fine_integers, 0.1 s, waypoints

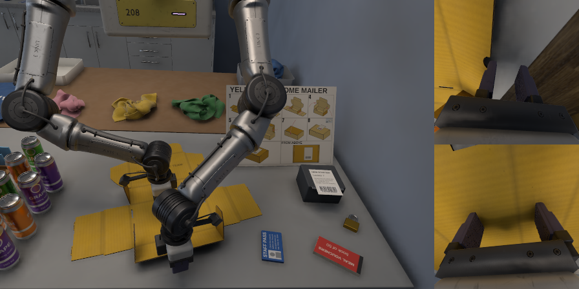R 314 -15 15, 0 0 -100, -98 -18 0, 85. L 535 32 45, 2 1 -100, 98 19 2, 33. Base. Camera 907 42 664, -80 14 -59, 14 99 6
31392,-1492,1487,-24130,20110,27,8540,53475,3226,4470,19967,24104,272,3314,0,0,0

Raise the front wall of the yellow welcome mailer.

31590,-1532,1092,-24081,20127,13,8581,52827,3285,5745,20054,24253,-46,3422,-51,10,-1
